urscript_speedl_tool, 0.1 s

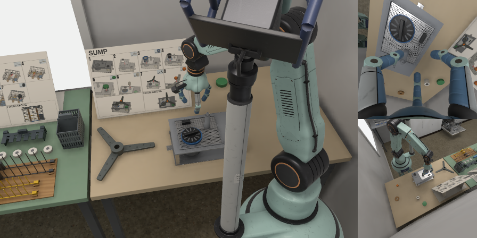R 41 875 883, 0 100 0, -12 0 99, 64, tips 0 -40 147, 34 20 146, -35 20 146. Base. Camera 1066, -2 74 68, 100 2 0

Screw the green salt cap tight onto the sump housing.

speedl(in_tool([-0.169, 0.217, 0.020, 0.02, 0.02, -1.09]), a=5)
rq_move(139)
set_thumb([0.000, 0.000, 0.000])
set_index([0.000, 0.000, 0.000])
set_middle([0.000, 0.000, 0.000])
set_base([0.000, 0.000, 0.00])
